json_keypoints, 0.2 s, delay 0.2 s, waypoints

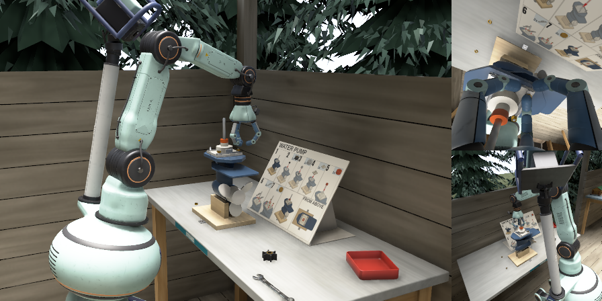R 407 71 999, 1 0 -100, -10 -99 0, 22, tips 0 -19 133, 16 9 133, -16 9 133. Base. Camera -430 -1376 1313, 46 87 -20, 88 -47 0
{"arm": {"points": [406.1, 70.7, 1119.4, 409.0, 91.5, 999.4, 404.7, 49.9, 999.4], "thumb": [0.0, -18.9, 132.5], "index": [16.5, 9.4, 132.6], "middle": [-16.4, 9.4, 132.7]}, "base": [0.0, 0.0, 0.000]}

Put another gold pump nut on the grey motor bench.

{"arm": {"points": [380.6, 56.1, 1123.4, 383.0, 75.9, 1003.2, 378.2, 34.5, 1003.5], "thumb": [0.0, -18.6, 132.4], "index": [16.5, 9.5, 132.2], "middle": [-15.8, 9.4, 132.3]}, "base": [-0.2, 0.1, 0.000]}
